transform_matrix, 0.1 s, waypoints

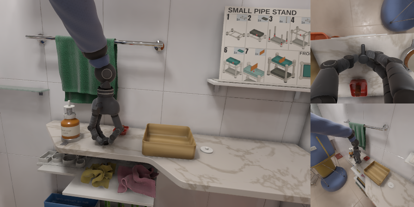R 627 180 28, 1 0 -100, -92 38 0, 18, tips 0 -20 175, 15 19 177, -15 21 178. Camera 702 -460 345, 17 95 -25, 98 -16 7
matrix: -0.381 -0.925 0.007 0.627 -0.925 0.381 0.005 0.180 -0.007 -0.005 -1.000 0.028; gripper: 0.018; thumb: 0.000 -0.020 0.175; index: 0.015 0.019 0.177; middle: -0.015 0.021 0.178

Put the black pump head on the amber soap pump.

matrix: -0.381 -0.924 0.008 0.608 -0.924 0.381 0.005 0.187 -0.008 -0.005 -1.000 0.086; gripper: 0.003; thumb: 0.000 -0.001 0.167; index: 0.015 0.004 0.171; middle: -0.015 0.002 0.170
